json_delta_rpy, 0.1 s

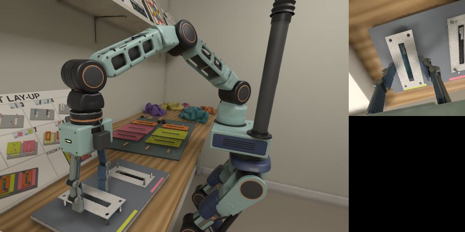R 337 552 61, 0 1 -100, -7 -100 -1, 63. Base. Camera 47 845 359, 29 -93 -24, -95 -31 6

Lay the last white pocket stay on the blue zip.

{"arm": {"position": {"x": 0.0, "y": 0.0, "z": -0.9}, "grip": 0.43}}
